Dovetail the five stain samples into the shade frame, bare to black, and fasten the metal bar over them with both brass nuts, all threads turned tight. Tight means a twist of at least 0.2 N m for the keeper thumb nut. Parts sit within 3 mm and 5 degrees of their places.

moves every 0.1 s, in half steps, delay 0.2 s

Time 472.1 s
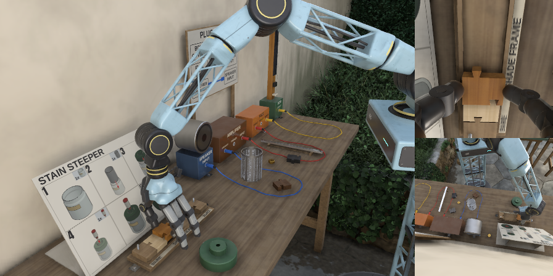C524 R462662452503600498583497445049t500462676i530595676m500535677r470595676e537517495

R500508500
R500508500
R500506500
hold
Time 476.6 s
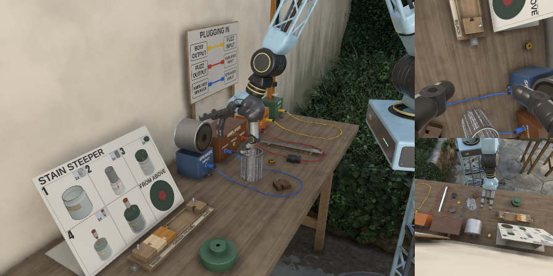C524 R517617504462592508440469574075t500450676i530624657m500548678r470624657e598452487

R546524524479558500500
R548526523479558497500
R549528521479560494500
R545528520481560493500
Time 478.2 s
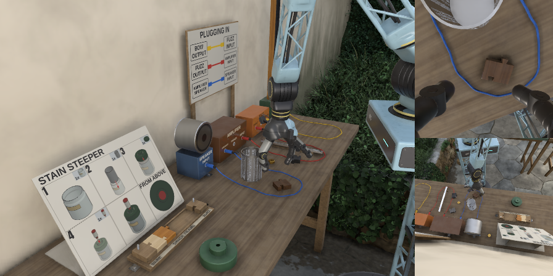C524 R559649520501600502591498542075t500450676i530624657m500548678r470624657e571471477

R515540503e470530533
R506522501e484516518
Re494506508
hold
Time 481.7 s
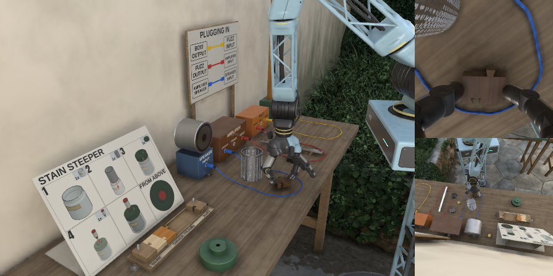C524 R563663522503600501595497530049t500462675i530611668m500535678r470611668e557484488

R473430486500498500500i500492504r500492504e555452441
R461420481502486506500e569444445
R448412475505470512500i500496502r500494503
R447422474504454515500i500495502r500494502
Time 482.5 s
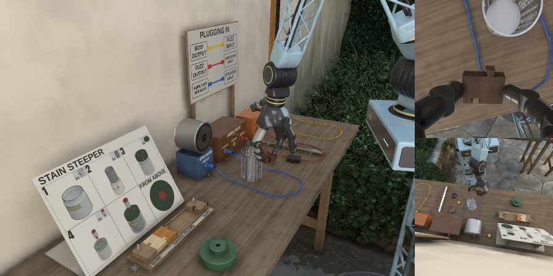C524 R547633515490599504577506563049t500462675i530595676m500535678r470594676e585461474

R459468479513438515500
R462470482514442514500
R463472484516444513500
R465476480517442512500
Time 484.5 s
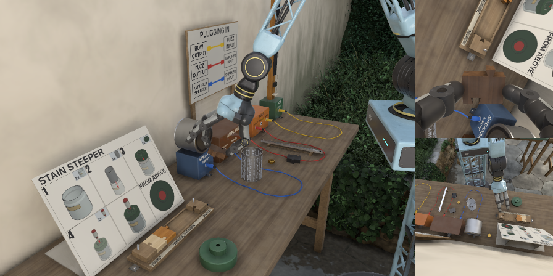C524 R504617493460592502408460506049t500462675i530595676m500535678r470594676e593455487

R464512475524442501500
R465512477524442501500
R467514476524440498500
R464516475524440498500
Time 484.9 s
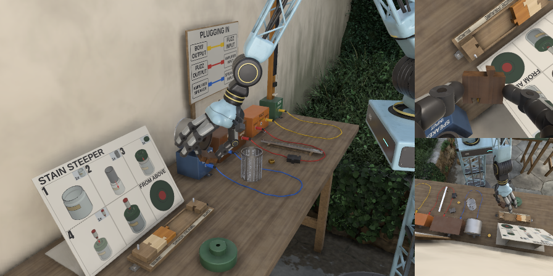C524 R496619488460592501416464459049t500462675i530595676m500535678r470594676e587458486

R464518475523442496500
R467520473523440494500e464526504
R468522474522440492500e462528508
R467524476519440489500e460532515
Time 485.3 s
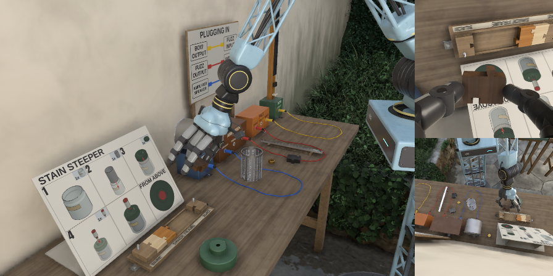C524 R488623482463593500443477421049t500462675i530595676m500535678r470594676e581463487

R467526476518440487500
R468530474517440486500
R470532473514440486500
R470536473513440484500
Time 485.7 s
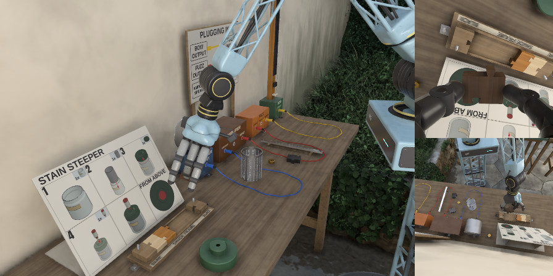C524 R482629477472596499483494402049t500462675i530595676m500535678r470594676e572469489

R470538473512440483500
R471540472509440482500
R471544472507440484500
R473550471504438483500
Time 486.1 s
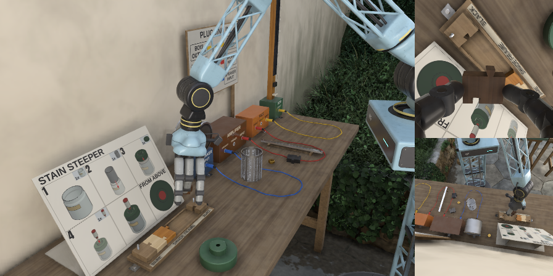C524 R476636472483599499523502403049t500462675i530595676m500535678r470594676e561481497

R473556468504438483500
R477556470503446487500
R483552473501454492500
R489544481499466496500
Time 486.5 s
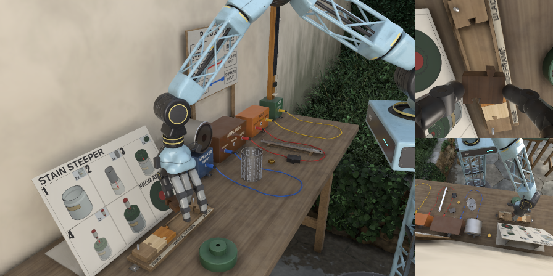C524 R470648465499600499568500427049t500462675i530595676m500535678r470594676e549498503

R493536485499478498500
R498520491500488500500
R499506496
hold
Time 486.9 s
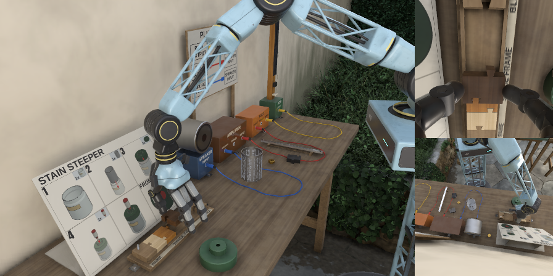C524 R467657461503600499583496444049t500462675i530595676m500535678r470594676e542510504

hold
R501504502
R501508502
R500510503
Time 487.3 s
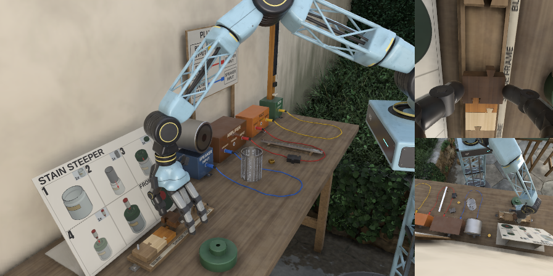C524 R467657461503600499583497445049t500462675i530595676m500535678r470594676e541511504

R498510501
R500506500
hold
hold
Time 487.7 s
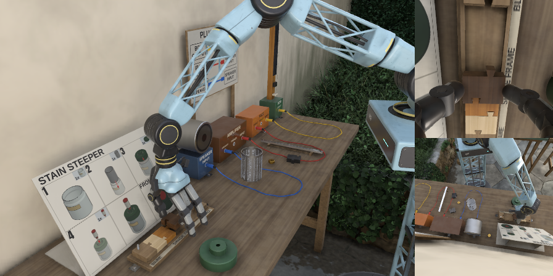C524 R467659461503600499583497445049t500462675i530595676m500535678r470594676e541512504

hold
R500500500
R500502500
R500506500
R501506502
R501506502
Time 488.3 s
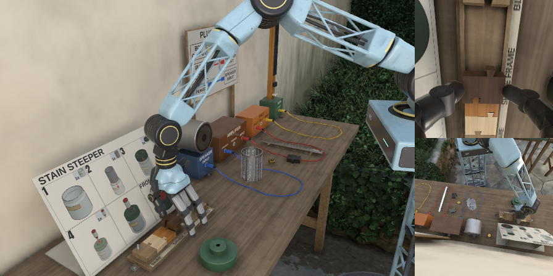C524 R467659461503600499583497445049t500462675i530595676m500535678r470594676e540512504

R500506500
R500508500
R500508500
R500508500
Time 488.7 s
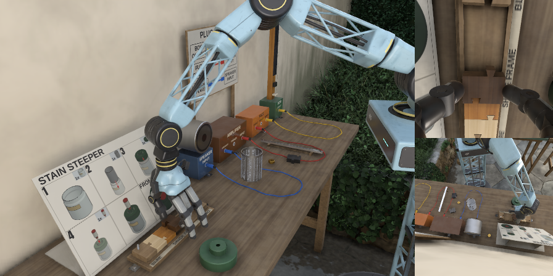C524 R467661461503600499583497445049t500462675i530595676m500535678r470594676e540513504

R500508500
R500510500
R500508500
R500506500
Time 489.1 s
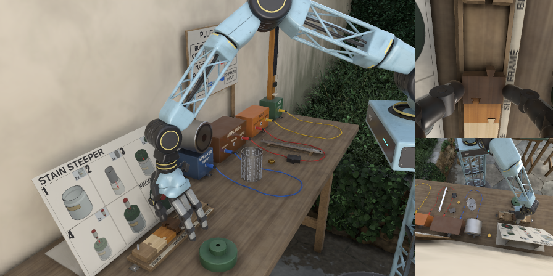C524 R467663461503600499583497445049t500462675i530595676m500535678r470594676e539514503

R500506500
hold
hold
hold
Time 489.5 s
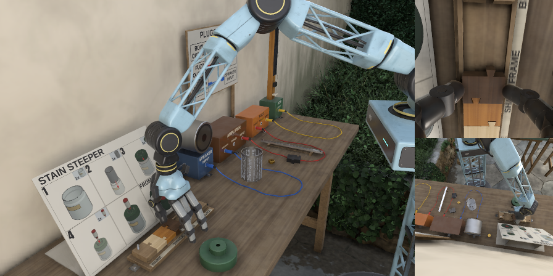C524 R467665461503600499583497445049t500462675i530595676m500535678r470594676e539516503

Rt500515497m500477494
Rt500505499m500492498
Rt500499500m500501500
hold
R500496500t500499500
R504492502t500499500m500500499
R512482511500504500500t500497500i500504498m500503500r500504498
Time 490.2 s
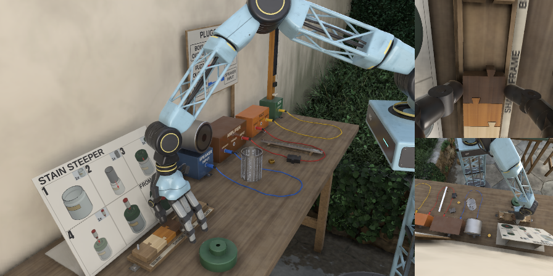C524 R467665461503600499583497445053t500461676i530595676m500537678r470594676e539516503

R525470524501512502500t500493500i500512494m500507500r500512494
R540456542502526509500t500490500i500520489m500510501r500516492
R555448553500536516500i500520488m500509500r500520488
R563446560500540518500t500494500i500516489m500506500
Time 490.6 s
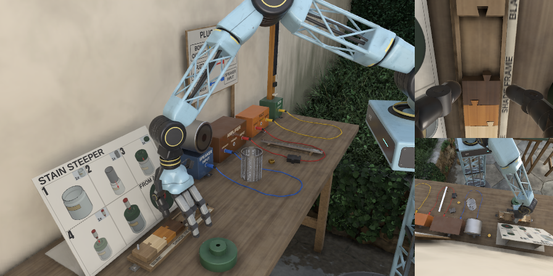C524 R471660464501600499580498439061t500457676i530603672m500541678r470602672e541511504

R561452561500544521500i500509492r500512491
R557458559499546524500i500505495r500508494
R552462553496544524500i500505496r500506495
R548466548497542521500i500505496
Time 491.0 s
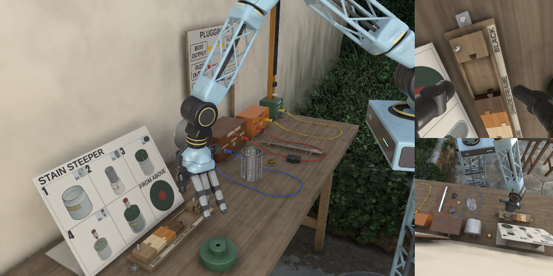C524 R483649477486599501556509418075t500450676i530620661m500548678r470620661e554489502

R545470548495544519500
R547470550494546521500i500503497
R548468554493550519500i500502498
R549468558488554517500
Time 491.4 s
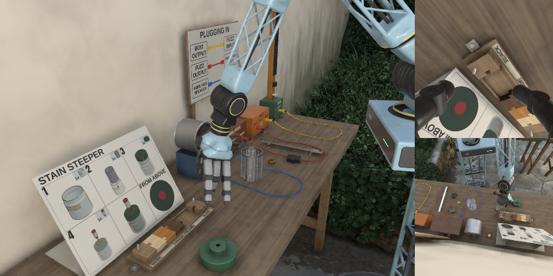C524 R493642487470595504524512404075t500449676i530623658m500548678r470624657e566475489

R548470561486558514500
R548472561483558511500
R547474560482558507500
R547478560481560505500
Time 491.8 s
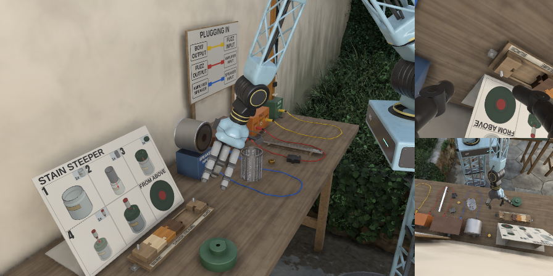C524 R504635500461592509482503402075t500449676i530625657m500548678r470624657e575467478

R544478559480560504500
R543478558480558504500
R542480559481558505500
R542484559481560505500
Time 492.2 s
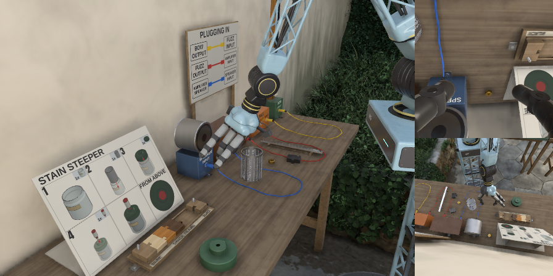C524 R514630512462592513442487420075t500449676i530625657m500548678r470624657e582461484

R542486556481560505500
R539486559482558507500
R540488560482558507500
R539492559482560507500
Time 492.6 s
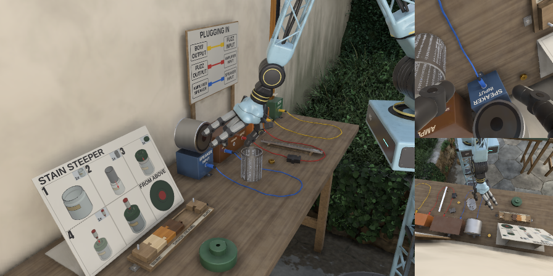C524 R523627525464592517414474455075t500449676i530625657m500548678r470624657e589457492

R537494560482560507500
R536496561482558507500
R537498563482560507500
R537500563482560507500
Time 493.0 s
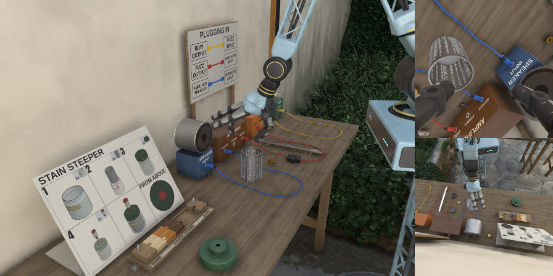C524 R531625537467592520406466500075t500449676i530625657m500548678r470624657e594455500

R534504563483560504500
R533508564482558500500
R530512567480558498500
R528516568481560495500
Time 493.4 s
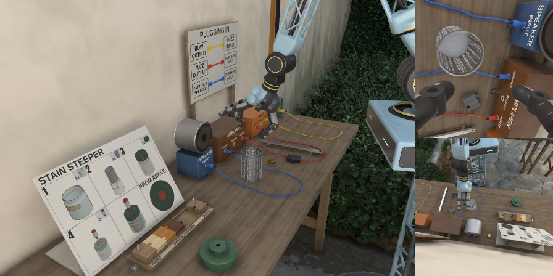C524 R539625551472594521418465546075t500449676i530625657m500548678r470624657e597455508

R529520569479560494500
R525526568481558493500
R525534570482558491500
R521546571482558491500
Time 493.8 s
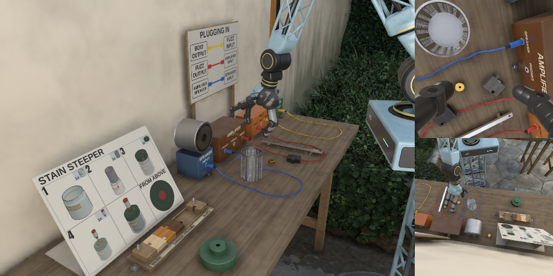C524 R546629565484597516446477581075t500449676i530625657m500548678r470624657e594458515

R516556572484560490500
R512572573484560490500
R507582567488552492500
R502584553493534495500
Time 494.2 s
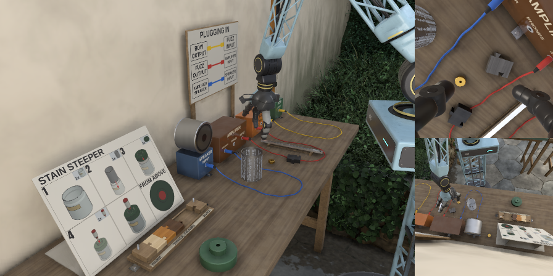C524 R551640580496600508486492599075t500449676i530625657m500548678r470624657e582468523

R500572534499516498500
R497554518
R498536507
R500518503
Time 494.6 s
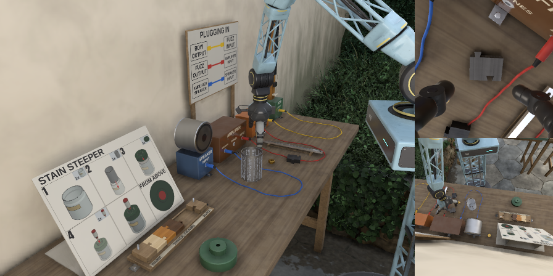C524 R551655589501600502508497600075t500449676i530625657m500548678r470624657e570484535

hold
hold
hold
R498510501
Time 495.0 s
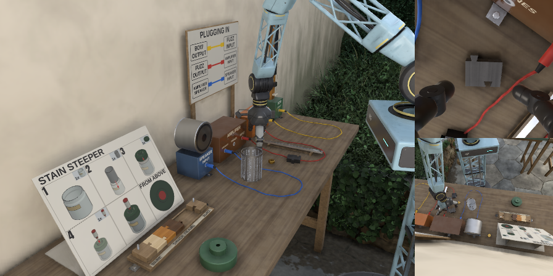C524 R551660590500600503508497600075t500449676i530625657m500548678r470624657e569488539

R496520501
R496528501
R497530500
R497524500
